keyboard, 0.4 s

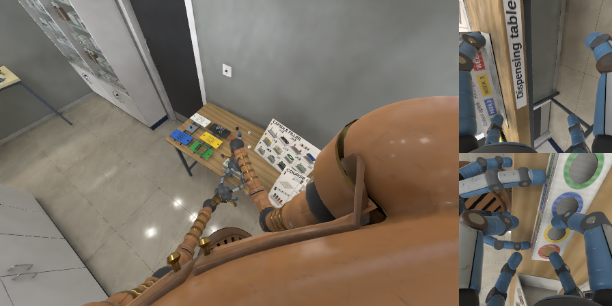R 66 974 463, 9 99 -13, 94 -4 35, 80, tips 0 -50 179, 49 -1 179, 0 50 179, -50 0 178. L 18 1093 417, 48 57 66, 34 58 -74, 195, tips 0 110 179, 110 0 179, 0 -110 179, -110 0 179. Base. Head -25 57. Camera 1853, 0 84 54, 100 0 0

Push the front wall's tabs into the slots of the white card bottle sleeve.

R> d6 r12 w9 L> a1 f3 s1
